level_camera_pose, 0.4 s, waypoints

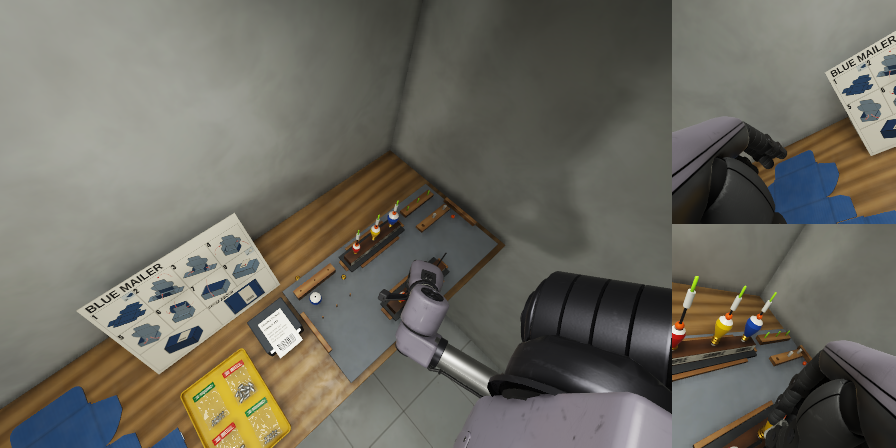R 199 783 265, 3 100 6, 35 -6 94, 1, tips 15 37 125, 21 54 126, 5 53 126, -12 42 58, -28 39 53. L -434 592 -174, 0 100 0, 81 0 -58, 96, tips 15 12 123, 26 -105 124, 5 -106 125, -16 -106 122, -40 -102 103. Base. Head -54 60. Camera 987, 0 87 50, 100 0 0
R550696316503600506535494594001t500500500i500500500m500500500r500500500l500500500 L392648207500600500581500442096t500500500i500500500m500500500r500500500l500500500 B500500500 E500500

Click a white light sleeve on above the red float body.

R549697315503600504535495594000t501507498i500496499m500497499
